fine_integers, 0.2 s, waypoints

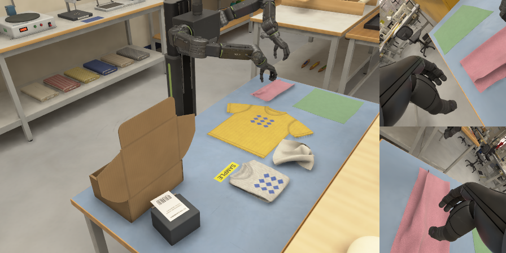R 578 -48 79, 1 0 -100, 43 90 1, 39, tips 13 13 104, 17 65 105, 3 65 105, -10 65 102, -23 67 91. L 541 167 127, 1 0 -100, -100 1 -1, 40, tips 13 -13 105, 17 -65 106, 3 -66 106, -11 -66 102, -23 -68 92. Base. Camera 1368 -1589 882, -56 63 -55, 76 65 -4
57758,-4825,7875,6882,30582,70,3923,1281,1346,10428,1740,6540,10544,338,6517,10520,-1049,6537,10218,-2312,6742,9148,54099,16741,12685,-22010,22295,-181,3954,1254,-1331,10461,1748,-6534,10555,301,-6557,10570,-1070,-6586,10231,-2281,-6782,9214,0,0,0

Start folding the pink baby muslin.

58622,-3528,8000,4191,31080,73,3898,1298,1362,10428,1738,6545,10542,340,6523,10516,-1048,6554,10221,-2308,6759,9146,53335,17798,13912,-22156,22247,-73,3948,1264,-1328,10462,1744,-6539,10552,304,-6562,10567,-1064,-6545,10235,-2277,-6799,9212,-1,-7,0
